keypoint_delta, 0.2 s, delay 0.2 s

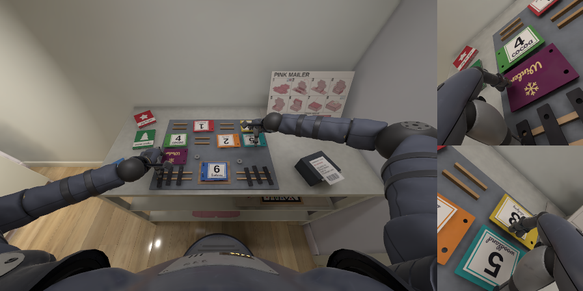R 181 563 501, 0 100 1, -4 -1 100, 95, tips 15 -8 124, 23 102 125, 6 102 125, -10 40 66, -21 39 59. L -261 575 339, -1 99 11, 9 11 -99, 96, tips 15 9 124, 23 -101 126, 7 -103 125, -10 -41 66, -21 -39 60. Base. Head 0 52. Camera 615, 0 79 61, 100 0 0

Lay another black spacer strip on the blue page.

R500500500500501495500501504t500500500m500499500r500500500l500500500 L502488475502495482501507492t500500500i500499500m500499500l500500500 E500499
